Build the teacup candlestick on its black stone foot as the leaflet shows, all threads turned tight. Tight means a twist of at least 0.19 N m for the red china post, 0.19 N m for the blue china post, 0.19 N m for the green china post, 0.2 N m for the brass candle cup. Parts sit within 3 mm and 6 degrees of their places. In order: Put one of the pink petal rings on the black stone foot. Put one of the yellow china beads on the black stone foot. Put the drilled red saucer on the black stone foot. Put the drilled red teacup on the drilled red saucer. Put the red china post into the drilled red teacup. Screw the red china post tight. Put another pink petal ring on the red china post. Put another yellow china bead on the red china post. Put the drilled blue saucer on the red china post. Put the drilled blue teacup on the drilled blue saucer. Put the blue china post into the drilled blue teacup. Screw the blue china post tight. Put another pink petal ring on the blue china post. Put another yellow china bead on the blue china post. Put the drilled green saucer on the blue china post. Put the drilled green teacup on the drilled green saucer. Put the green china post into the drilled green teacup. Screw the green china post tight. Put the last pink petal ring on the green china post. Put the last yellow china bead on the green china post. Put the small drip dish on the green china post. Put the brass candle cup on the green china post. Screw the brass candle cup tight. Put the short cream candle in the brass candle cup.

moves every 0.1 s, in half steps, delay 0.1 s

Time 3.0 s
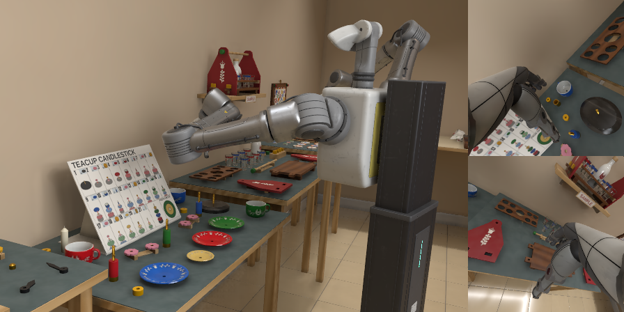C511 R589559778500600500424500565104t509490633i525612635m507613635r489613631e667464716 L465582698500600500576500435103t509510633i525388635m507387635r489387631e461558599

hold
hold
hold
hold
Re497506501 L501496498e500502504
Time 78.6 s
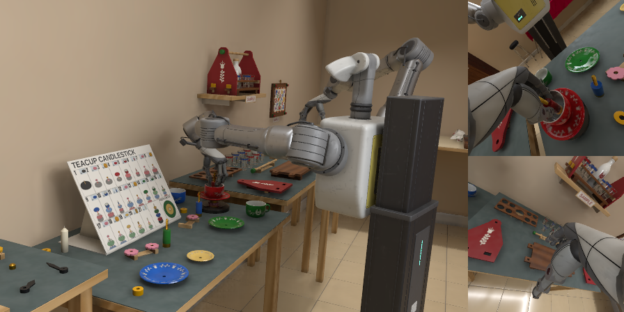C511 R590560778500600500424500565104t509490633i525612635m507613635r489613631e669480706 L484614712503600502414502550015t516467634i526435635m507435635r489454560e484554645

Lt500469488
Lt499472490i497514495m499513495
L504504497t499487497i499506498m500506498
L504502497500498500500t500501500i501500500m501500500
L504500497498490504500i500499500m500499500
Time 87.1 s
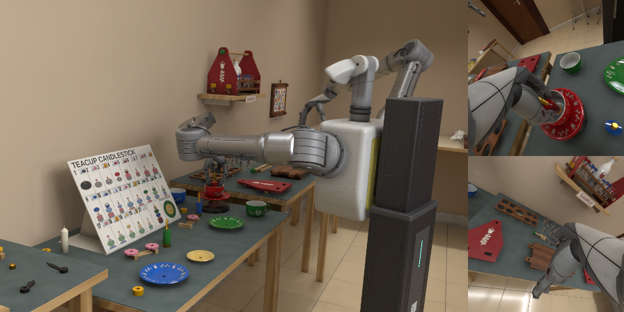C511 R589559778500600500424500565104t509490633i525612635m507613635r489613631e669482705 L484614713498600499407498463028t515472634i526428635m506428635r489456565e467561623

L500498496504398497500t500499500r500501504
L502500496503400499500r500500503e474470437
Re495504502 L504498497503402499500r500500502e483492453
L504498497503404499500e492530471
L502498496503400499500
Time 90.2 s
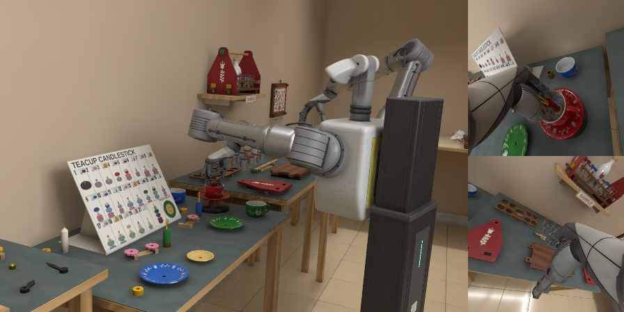C511 R589559778500600500424500565104t509490633i525612635m507613635r489613631e669482705 L484614712500600500598500521019t516467634i526432636m506432636r489456571e476548636

L501500498501568498500t501486495i498509497m500507497r500500498e468484457
L499502497501594498500t503474490i497515494m500513494r500500497
L501502498500604500500t503470487i497517493m500515493r500500497
L501502498503604499500t503470488i498517494r500500497
L501504498503606499500t503470488r500500497
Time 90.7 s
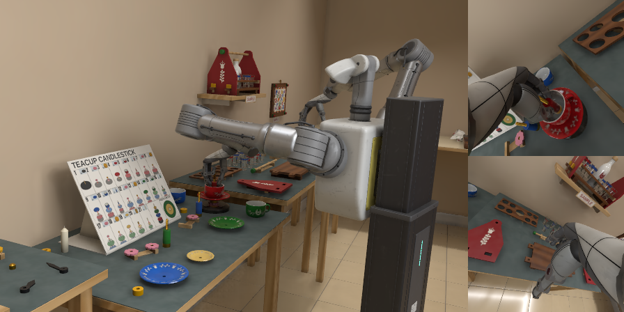C511 R589559778500600500424500565104t509490633i525612635m507613635r489613631e669482705 L484614712500600499588500452016t516466633i526433635m507434635r489456568e468544624

L503504499501606498500t503470488r500500497
L503504499501606498500t503470488r500500497
L503504499501602498500t503470488i496516494r500499497e485482454
L504504497499592497500t503470487r500499497
L505504498499586497500t503470488r500499497
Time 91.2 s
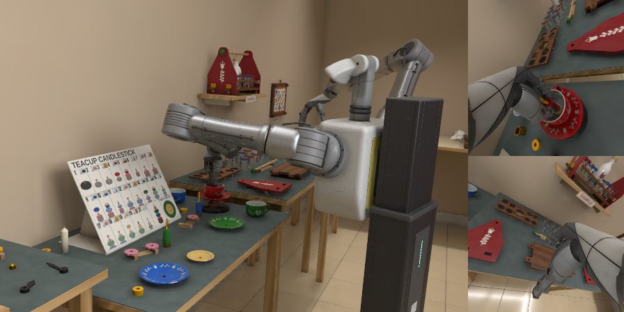C511 R589559778500600500424500565104t509490633i525612635m507613635r489613631e669482706 L483614712499600499513499401015t516466634i526434635m507434635r489456563e459542606

L504504497499580497500t503470488r500499498
L503504499501574498500t503470488e503518520
L504504500501572498500t503470488r500498499e495576518
L504504497499582497500t503469487
L505504498497594496500t503469487
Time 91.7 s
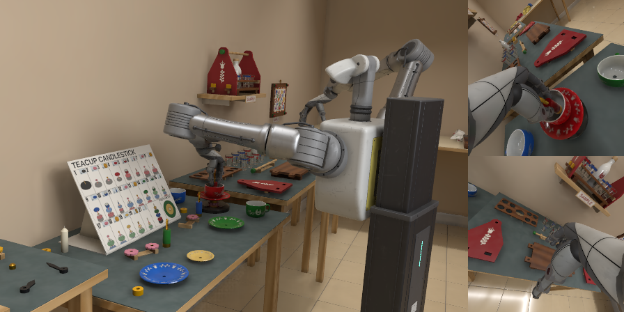C511 R589559778500600500424500565104t509490633i525612635m507613635r489613631e669482705 L483614712499600500445499416016t516466634i526434635m507434635r489454561e460542607

L505504498496602498500t503470487m499514494
L506504496498606499500t503469487
L506504496498608499500t503469487e565526610
L506504496496606498500t503469487e579504617
L506504496496606498500t503469487
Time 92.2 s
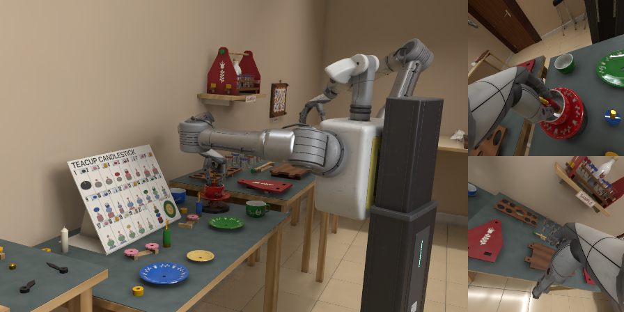C511 R589559778500600500424500565104t509490633i525612635m507613635r489613631e669481705 L483614713499600501400499495015t516466634i526434635m507434635r489453560e469555626

L505504496496602500500t503469487e601502610
L505504494496568500500t503469487
L505504494497528501500t503470488
Lt503469487
Lt503469487
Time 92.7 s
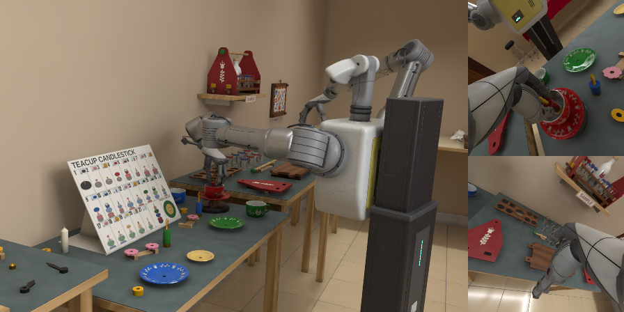C511 R589559778500600500424500565104t509490633i525612635m507613635r489613631e668482705 L484614713500600501414499552015t516466634i526434635m507435635r489453560e485555646

Lt502475491i498513496m499511496
L505500494t501490498i499505499m500504499
L505498494498496499500t500501500i500499500m501500500
L505498496498486499500m501499500
L505498496498474499500i500499500m500499500
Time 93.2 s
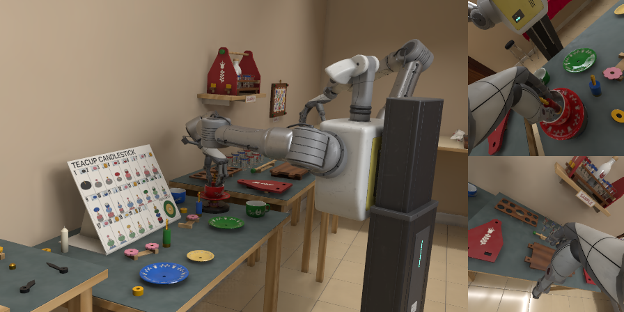C511 R589559778500600500424500565104t509490633i525612635m507613635r489613631e669482705 L484614713499600500413499550019t515469634i526433636m507434635r489453560e485554646

Re496502507 L503498495500444500500t500499500i500499500m500499500e457500458
L500500496500416500500t500501500i500497500m500497500
L501498494501400498500t500502499i500496500m500495500e421496404
L501496494501394498500t500503499i500496500
L500496496501392498500t500502499e439476395
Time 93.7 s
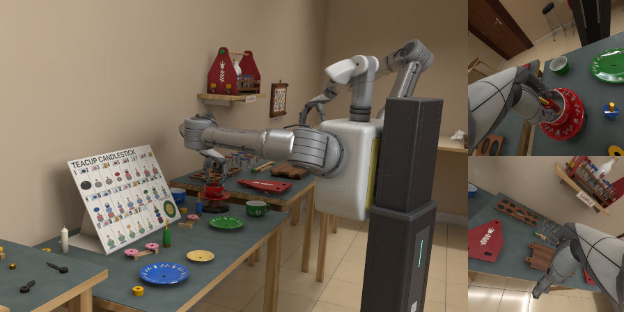C511 R589559778500600500424500565104t509490633i525612635m507613635r489613631e669482705 L484614713498600499401498487025t515471634i526429635m507430635r489453560e472554631

L501498498504394497500t500501500r500501503
L501498498504400497500t500499501m500499500r500501505
L502498496503406499500r500501506e484432444
L502498496503416499500r500501506e503404472
L502496496503428499500m500499500r500501505
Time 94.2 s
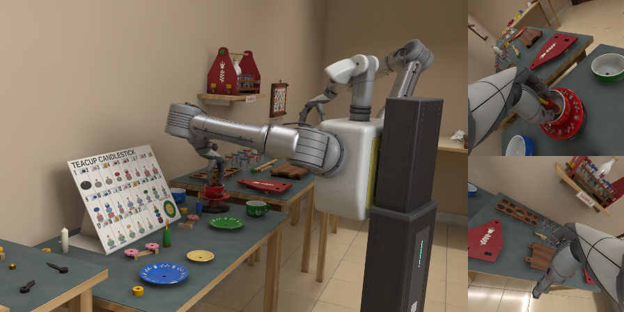C511 R589559778500600500424500565104t509490633i525612635m507613635r489613631e669482705 L484614713499600498449498414028t515472634i526428635m507428635r489454566e461542610

L502496496503436499500r500502504e516430499
L502498496503436499500
L502500496500424500500r500501502
L499500497502412501500
L498498499502404501500
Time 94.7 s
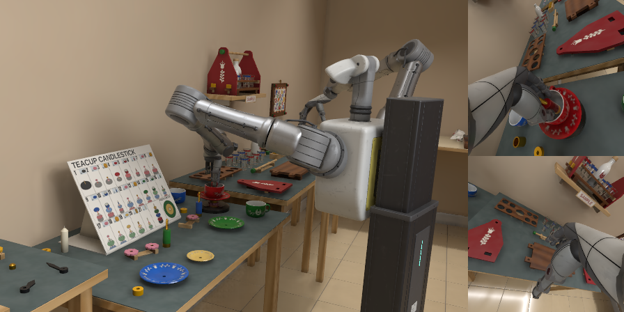C511 R589559778500600500424500565104t509490633i525612635m507613635r489613631e669482705 L484614712501600498511498401028t515471634i526428635m507427635r489456571e462530608

L500498500502400501500e514526548
L501498498502396501500e527508566
L501498498501394503500
L501498498499394502500e547502587
L501498498497396501500
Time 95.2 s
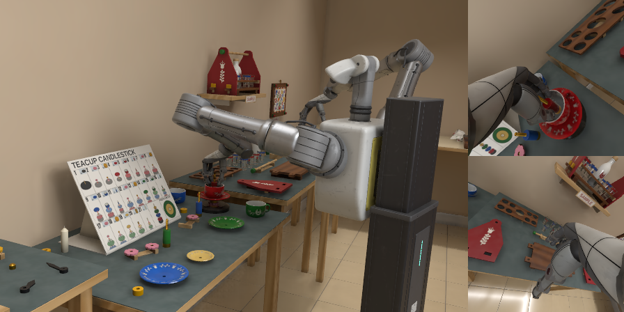C511 R590559778500600500424500565104t509490633i525612635m507613635r489613631e669482705 L484614712501600501586499449028t515471634i526428635m507427635r489456572e466536619

L501498498497396501500
L502500496497400501500e555518577
L503498495496432503500
hold
L503498495497494501500
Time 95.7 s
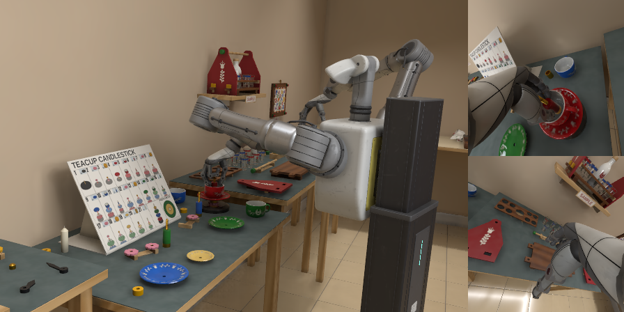C511 R589559778500600500424500565104t509490633i525612635m507613635r489613631e669482705 L484614712500600501597500523028t515471634i526428635m507427635r489456572e478539637

hold
L501498498t500498500i500502500m500501500
Lt501495500i500505500m500504500
L501498498500502500500m500508500
L501498498500508500500t501496500i500505500
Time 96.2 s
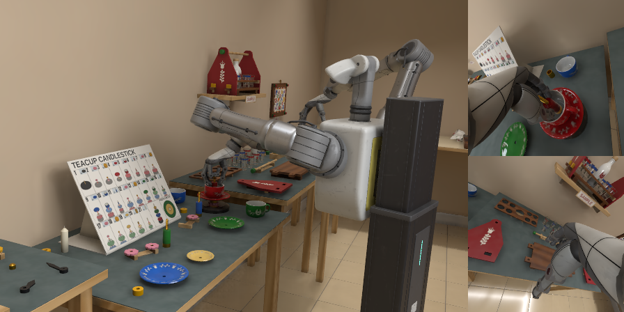C511 R589559778500600500424500565104t509490633i525612635m507613635r489613631e669482705 L484614712500600500597500524022t515469634i526430636m507429635r489456572e479539638

L502498496501520498500t500501500i499501500
L501498498501550498500t501490497i499506498m500503498r500500499
L501500498500582500500t502479493i498511496m499508496r500500497e460490446
L501502498500600500500t503474490i498514495m499511494
L501502498501606498500t503473489i498515495m499512494r500500497e451494421
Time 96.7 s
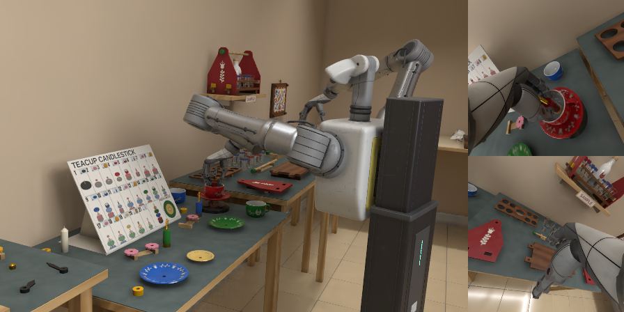C511 R589559778500600500424500565104t509490633i525612635m507613635r489613631e669482705 L484614712500600500598500479016t516466634i526432635m506433635r489456570e473537631

L501504498501606498500t503471488i497516494m500513494r500500497
L503504499501604498500t503471488r500500497e460502424
L503504499501604498500t503471488r500500497
L503504499501604498500t502471488r500499497e480490447
L504504500502592496500t502471488r500499497
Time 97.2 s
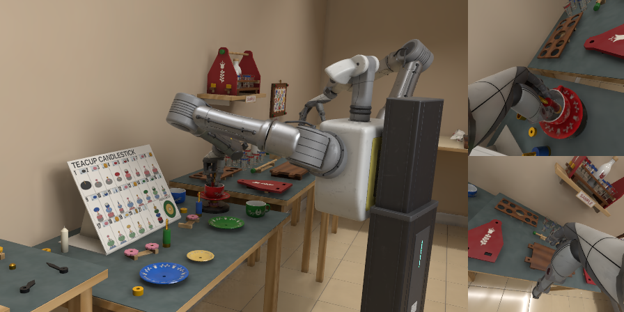C511 R589559778500600500424500565104t509490633i525612635m507613635r489613631e669482705 L484614712499600499539499408015t516465633i525433635m506433634r489456565e462536611

L504504500500580496500t502471488r500499497e508460497
L505504498499572497500t502471488r500499497e527434525
L504504500500562500500t502471488
L504504500500552500500t502471488r500499499e514488525
L506504501498548499500t502471488m500512495r500499499
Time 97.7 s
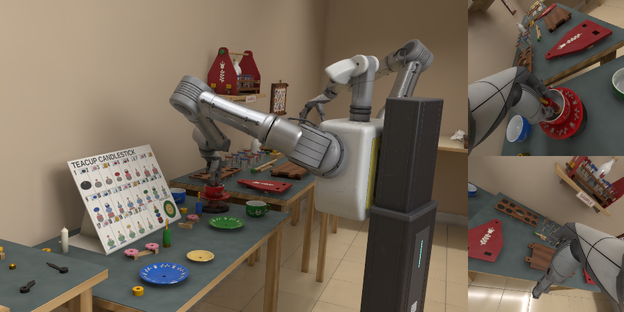C511 R590559778500600500424500565104t509490633i525612635m507613635r489613631e669482705 L483614712499600500472500404016t516466634i525433635m506434634r489455561e465523610

L506504501499550497500t502470488
L505504498499566497500t502470487
L505504498498588499500t502470487e499602538
L505504498496602498500t502470488m500511495
L508504497497606496500t501470488i498515495e539572590
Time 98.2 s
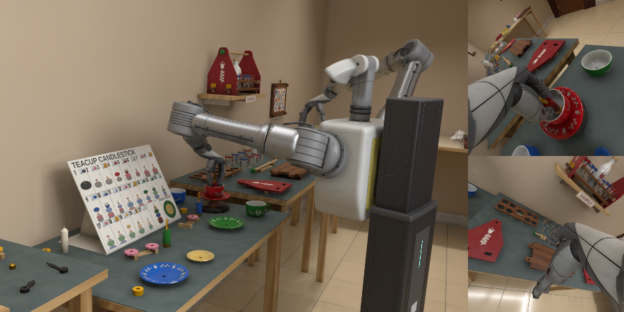C511 R589559778500600500424500565104t509490633i525612635m507613635r489613631e669482705 L483614712498600500422499438015t516466633i525433635m506434634r489454560e462541613

L508504497497606496500t501470488
L508504497496606498500t501470488e579532614
L507504495496606500500t501470488
L507504495496606500500t501470488
L507504495496576500500t501470488
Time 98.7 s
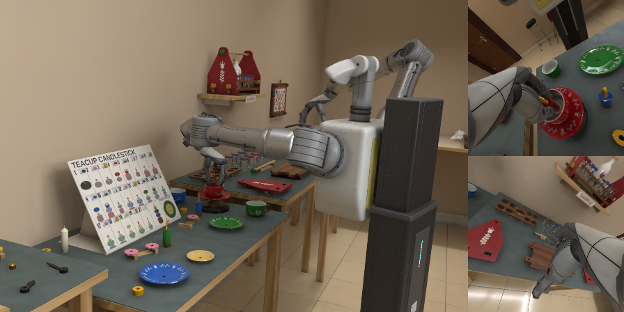C511 R590559778500600500424500565104t509490633i525612635m507613635r489613631e669482705 L483615713499600501404499529015t516466633i526433635m506434634r489454560e477552637

L507502495496534498500t501470488
L506502492498508499500t501470488
Lt501470488
Lt501470488
Lt501472489i497513495m500510496
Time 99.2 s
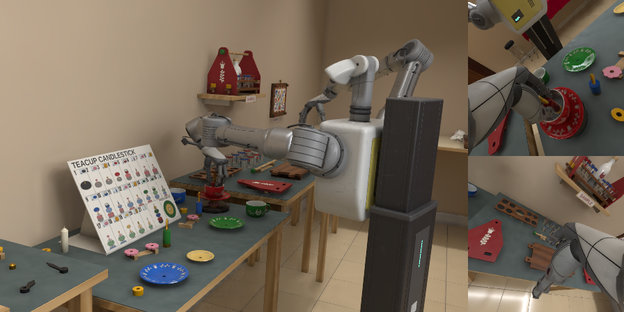C511 R589559778500600500424500565104t509490633i525612635m507613635r489613631e669482705 L484614713499600501414499551015t516466633i526434635m507434634r489454560e485554646

Lt500487496i499506498m500504498
L505498494498498499500t500501500i501500500m499500500
Re496500507 L505498494498490499500i500499500m500499500e504496502
L505498494498478499500m500499500
L505498496498450499500t500499500i499499500m500499500
L502498496500420500500t500500499i500498500m500498500e435496433
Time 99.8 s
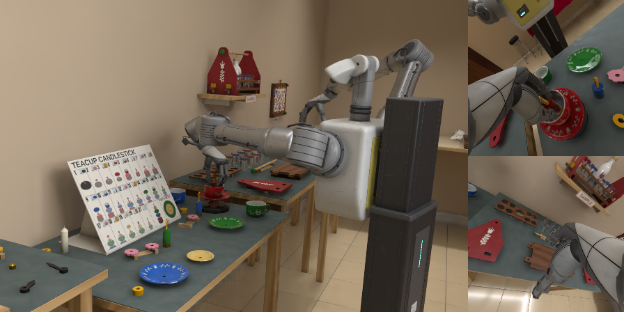C511 R589559778500600500424500565104t509490633i525612635m507613635r489613631e669482705 L484614713499600500409499541020t515470634i526432635m506433634r489454560e484552645

L501498494501402498500t500501499i500496500m500496500
L501496494501396498500e428484396
L503496495501394498500m500498500e438472401
L502496496502394496500r500500501e453454408
L502496496504398497500i500499500m500499500r500502504
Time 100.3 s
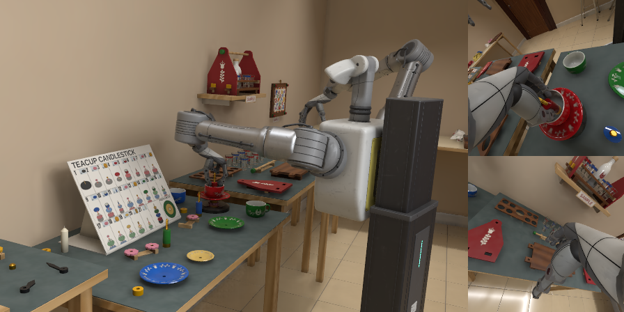C511 R589559778500600500424500565104t509490633i525612635m507613635r489613631e669482705 L484615712498600498411498454026t515471633i526428635m506429634r489454560e466548622

L501498498503404499500e491416453
L503496499503416499500t500500501m500499501r500501505
L504496497503434499500t500501501m500499501r500501506
L500496496503448499500
L500496496503454499500r500501504e527440514
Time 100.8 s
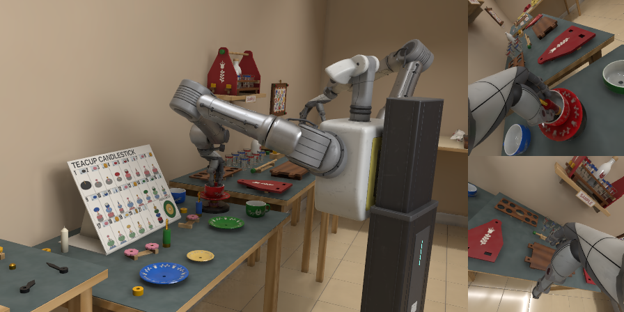C511 R590559778500600500424500565104t509490633i525612635m507613635r489613631e669482705 L484615713500600499465499406027t515472634i526428635m506428635r489456568e465526612

L503498495500454500500e496502491
L505502496500436500500r500500502e464570473
L496500498502412501500
L496496500504398502500
L500494500504396502500e510528541
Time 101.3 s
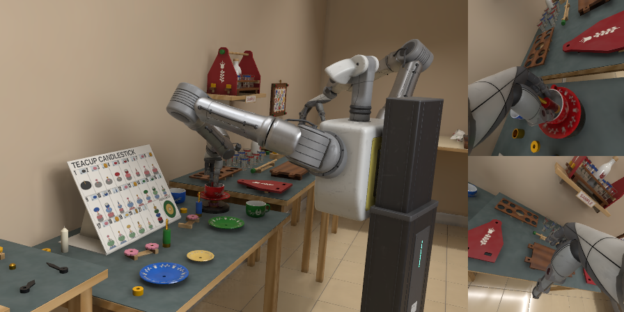C511 R589559778500600500424500565104t509490633i525612635m507613635r489613631e669482705 L484615712501600499525498403028t515472634i526428635m506428635r489457571e463528609

L502496501502396501500m500499500
L500498500500396500500e539504578
L499498497499394502500
L499498497498394504500e554504588
L502498496497394501500
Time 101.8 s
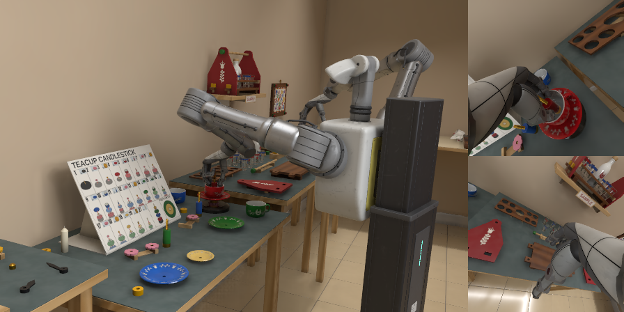C511 R589559778500600500424500565104t509490633i525612635m507613635r489613631e669482705 L484615712501600501593499464028t515472634i526428635m506427635r489457571e469532624

L504498497497398501500e564502582
L505498496497430501500
L504496497497470501500
hold
L500498496
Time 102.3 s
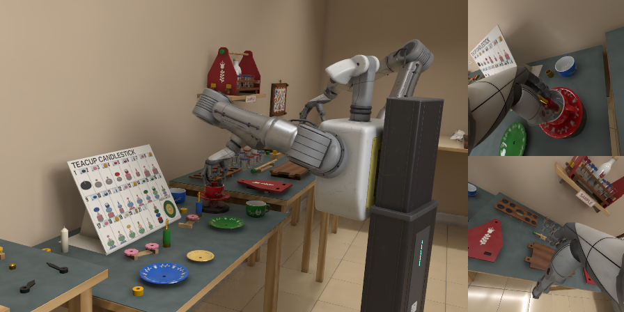C511 R589559778500600500424500565104t509490633i525612635m507613635r489613631e669482705 L484614712501600501597499523028t515472634i526428635m506427635r489457571e480533638

hold
hold
L501496498t500498500i500501500m500503500
L501494498500502500500t501494500i500505500m500506500
L499494497500508500500t501491500i500508500m500509500
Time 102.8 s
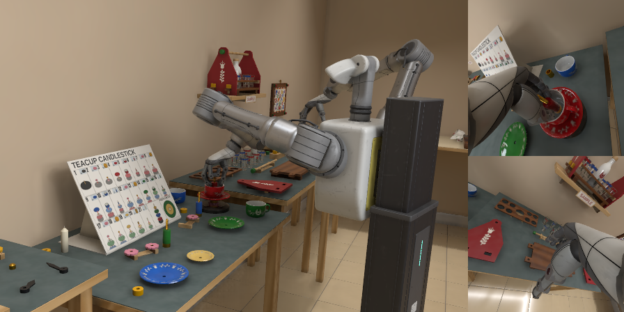C511 R589559778500600500424500565104t509490633i525612635m507613635r489613631e669482705 L484614712500600501597499523026t515471634i526428635m506428635r489456571e481533639

L499496497500520500500t501491500m500505500
L501500498500554500500t500501500i499500500m500501500
L501502498500586500500t501489496i498505498m500505497r500500499e458490445
L501502498500602500500t502478491i498511496m500511494r500500497
L501502498501604498500t503469487i498516494m500515492e450496423
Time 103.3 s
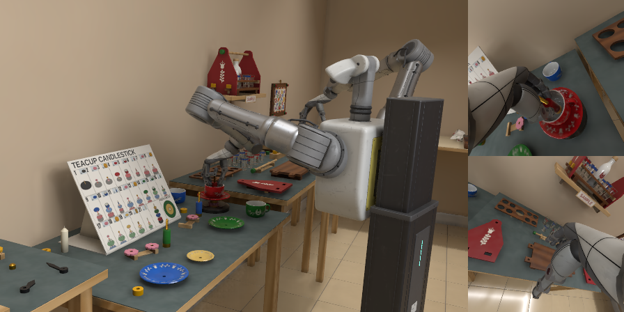C511 R589559778500600500424500565104t509490633i525612635m507613635r489613631e669482705 L484614712500600500597500477017t516466634i525432635m506433635r489456571e475531632

L501504498503606499500t503470488i498515495r500500497
L501504498503606499500t503470488m500515494r500500497e457506422
L503504499501606498500t503470488r500500497
L503504499499602497500t503470488r500500497e482490452
L504504500499588497500t503470487r500499497
